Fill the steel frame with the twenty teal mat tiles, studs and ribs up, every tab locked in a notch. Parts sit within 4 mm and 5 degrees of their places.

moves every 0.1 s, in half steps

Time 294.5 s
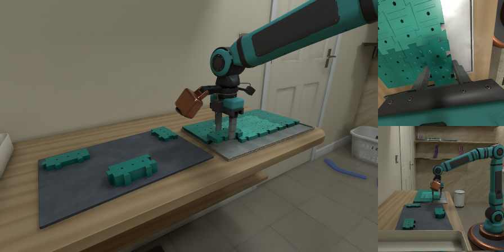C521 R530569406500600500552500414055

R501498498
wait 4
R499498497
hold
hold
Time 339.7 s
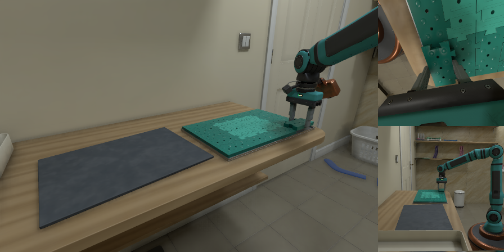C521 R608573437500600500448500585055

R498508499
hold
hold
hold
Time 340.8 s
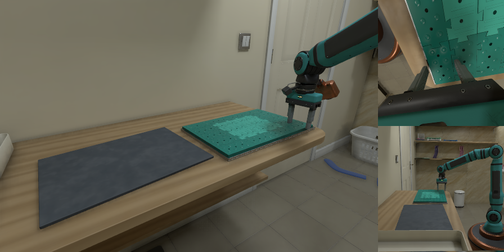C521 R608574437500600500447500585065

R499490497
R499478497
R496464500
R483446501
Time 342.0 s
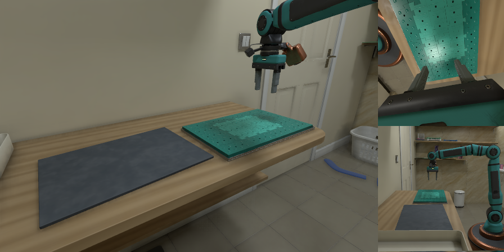C521 R571539445501600500447500585065

R377418525
R398432521
R420448516
R450468509
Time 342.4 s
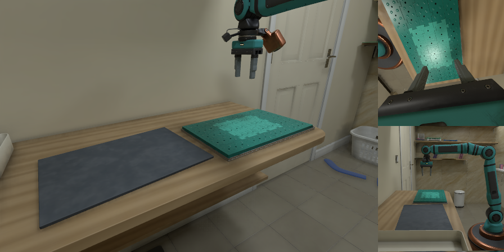C521 R553527449500600500447500585065

R474482505
R490492501
hold
hold
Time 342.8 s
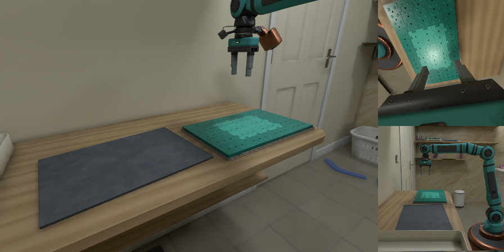C521 R551526449500600500447500585065

hold
hold
hold
hold
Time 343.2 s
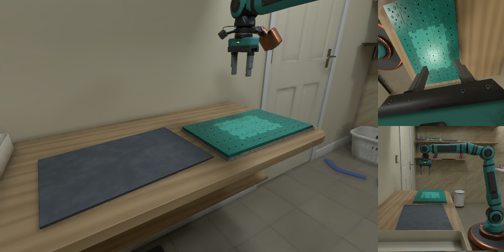C521 R551526449500600500447500585065

hold
hold
hold
hold
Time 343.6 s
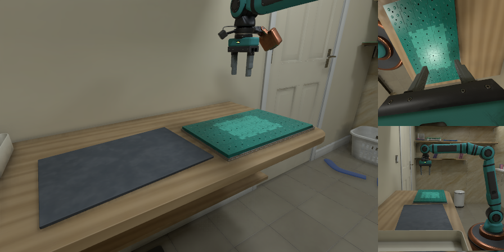C521 R551526449500600500447500585065

done
